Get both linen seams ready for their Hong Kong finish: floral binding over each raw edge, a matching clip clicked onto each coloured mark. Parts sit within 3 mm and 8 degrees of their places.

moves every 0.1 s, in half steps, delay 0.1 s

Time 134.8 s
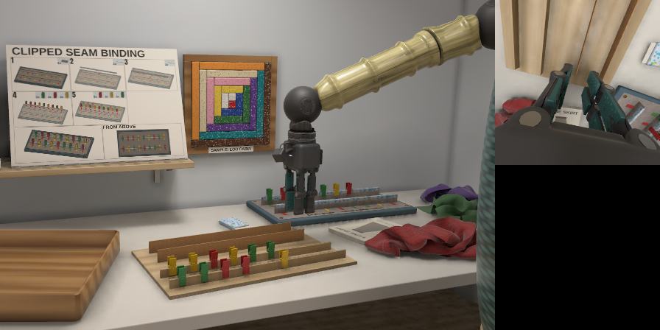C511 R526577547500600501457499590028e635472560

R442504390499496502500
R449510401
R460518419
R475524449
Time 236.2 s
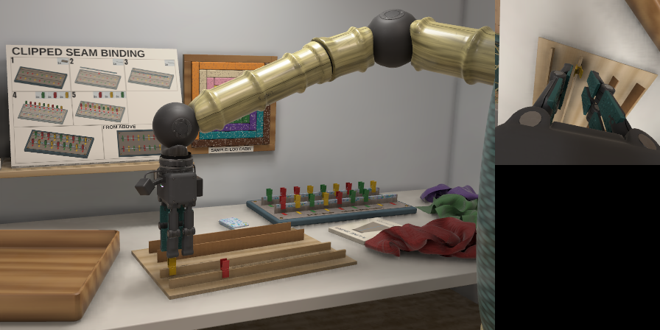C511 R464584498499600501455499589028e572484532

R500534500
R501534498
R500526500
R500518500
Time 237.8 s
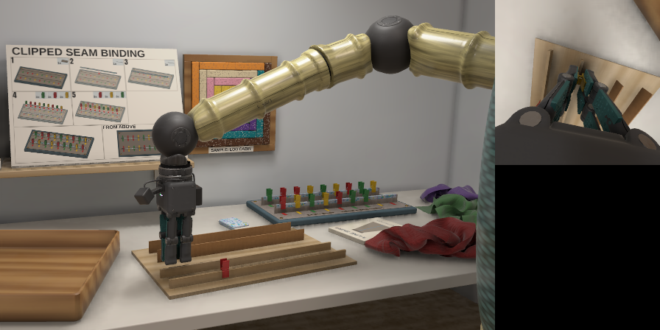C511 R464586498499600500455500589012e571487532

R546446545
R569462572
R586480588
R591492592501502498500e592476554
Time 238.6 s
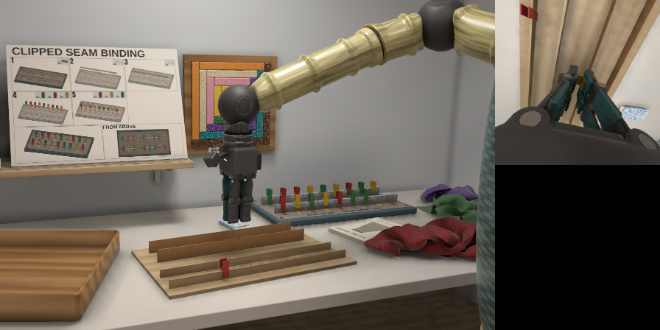C511 R498575532499600501456499590011e608474553

R591498592
R590498589501502498500
R590500591
R591500592501502498500
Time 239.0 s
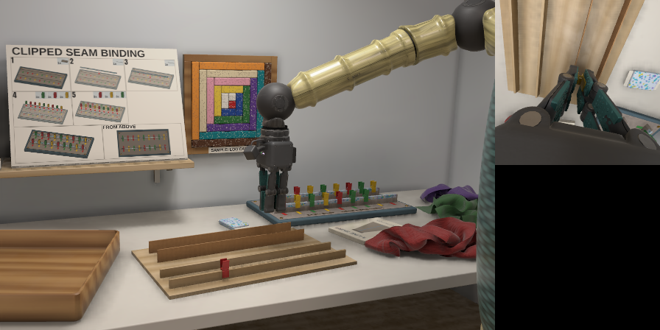C511 R515575550499600500457499590011e625474558

R591500592
R590498591500504500500
R590498591
R591498592501502498500
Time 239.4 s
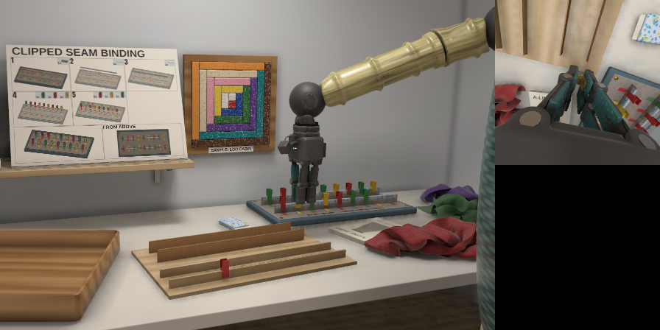C511 R535575570499600500459500591011e645475563

R591498592503502499500
R590498591
R590498591501502498500
R591498592
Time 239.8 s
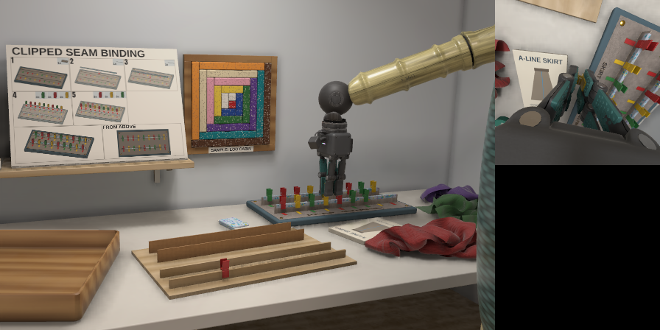C511 R557574592499600501460499592011e667477564

R590498591500504500500
R590498591
R590498591
R590500591
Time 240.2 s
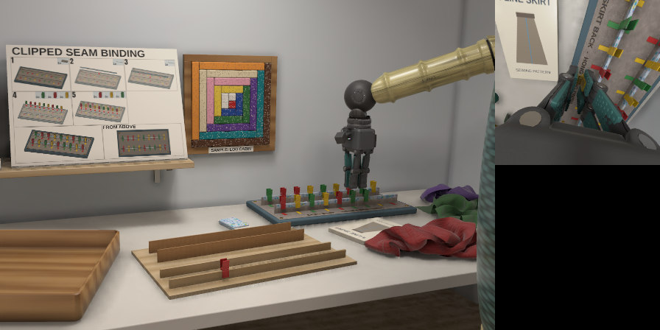C511 R574574610499600500462500592011e678479563

R586500588503502499500
R578506577
R560512560
R536520537
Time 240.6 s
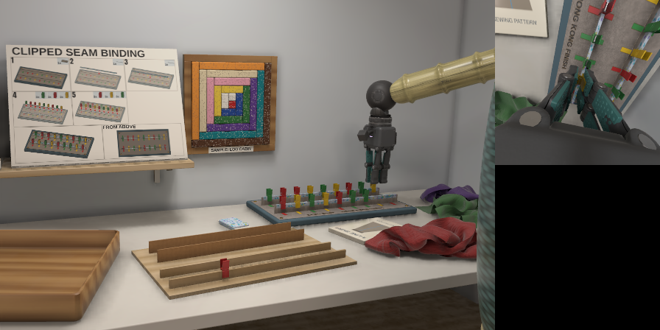C511 R592575628499600500463499593011e687483562

R515520518
R504510506
R500500500
hold
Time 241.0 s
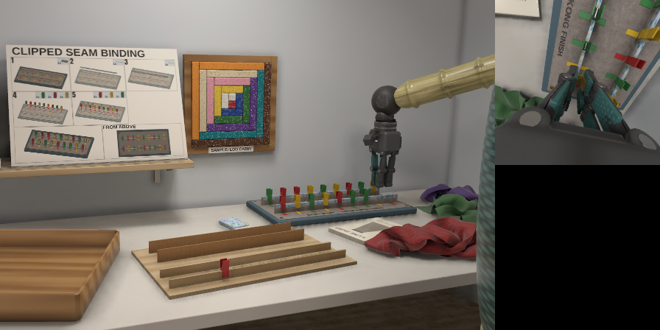C511 R596578632499600501463499593011e688485562

hold
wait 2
R497498497
R495498496
hold
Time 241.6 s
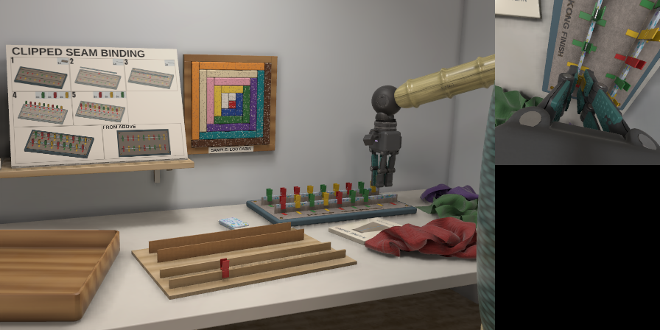C511 R596578632499600501463499593011e688485562

hold
hold
R501508498
R503518499
R503526499
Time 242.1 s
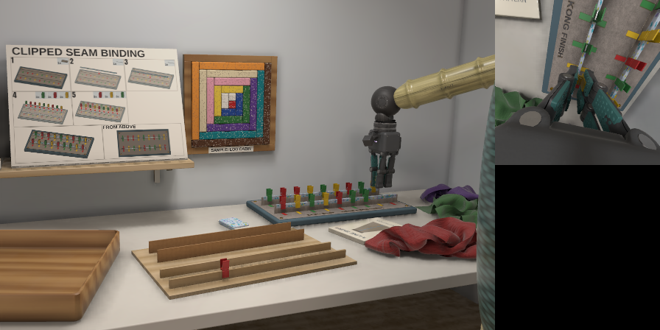C511 R596580631499600501463499593011e688486563

R501524498
R499522497
R499518497
R498516499
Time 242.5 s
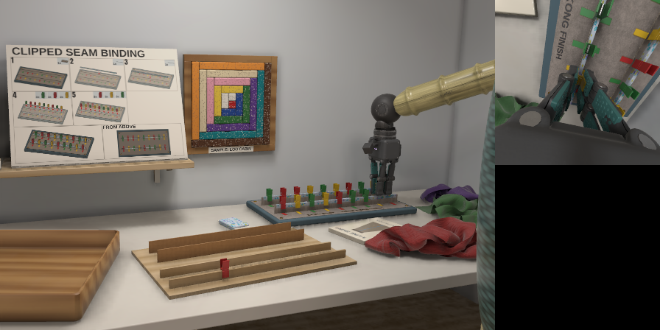C511 R596585631500600501463499593011e687488563

R500516500
R500516500
R499516497
R499516497
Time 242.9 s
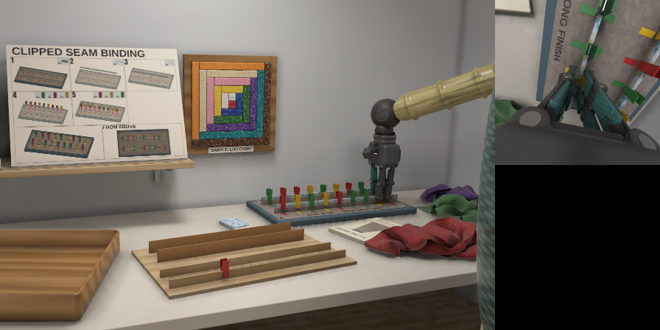C511 R596588632499600501463499593011e687489563

R501522498
R501522498
hold
R498520499
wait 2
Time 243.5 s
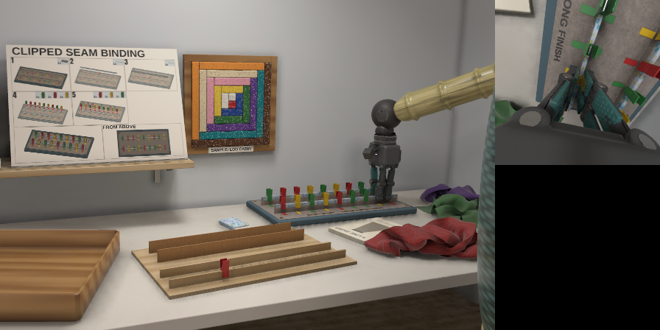C511 R596588631499600501463498593011e687490563

R498514499
R498506499
R498502499
R498498499501500498517
hold
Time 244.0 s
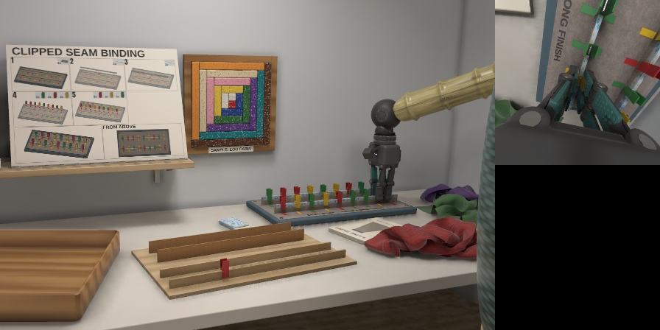C511 R596588631499600501463499593011e687490563

hold
R501498498
R501496498
R501488498
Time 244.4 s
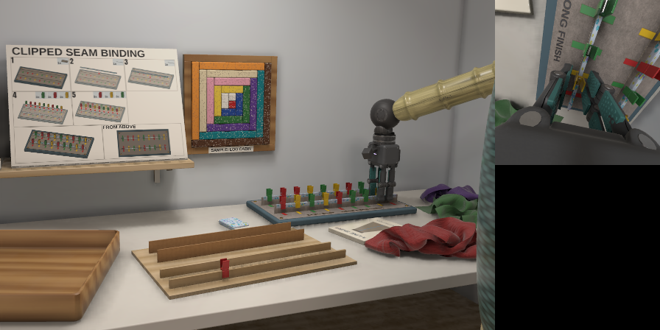C511 R596588631500600501463499593028e686489563

R500476500
R498462499
R495456496
R484458480
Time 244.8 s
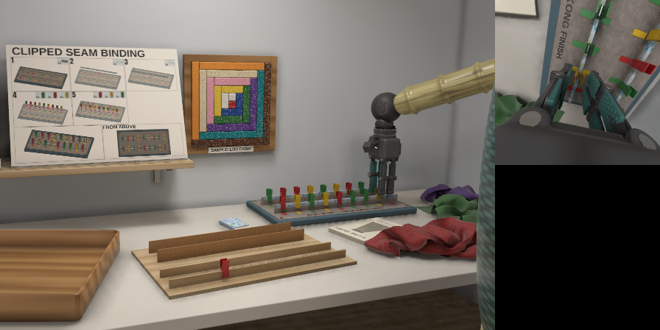C511 R596582631500600501463499593028e687487563

R468464458
R447474432
R431486411e480486502
R421496402
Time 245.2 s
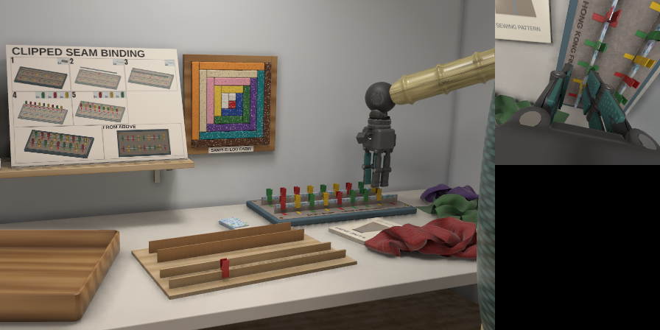C511 R587575620500600501463499593028e687482562

R420500399498498499500
R419500397
R419500397497498501500
R419502397
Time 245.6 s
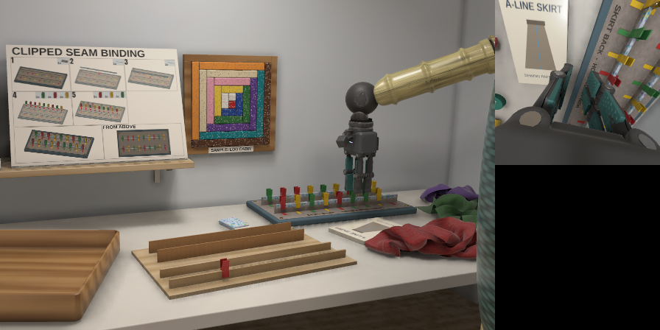C511 R570575598500600501462499592028e679479563

R419502397499498502500
R419502397500496500500
R421500397
R418500399
